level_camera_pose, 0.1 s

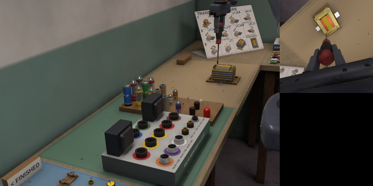R 356 289 1478, -2 100 2, -70 0 -71, 32. Base. Camera 1329, -2 37 93, 100 7 0
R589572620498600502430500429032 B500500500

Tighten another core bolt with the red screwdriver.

R589573620498600501473501404023
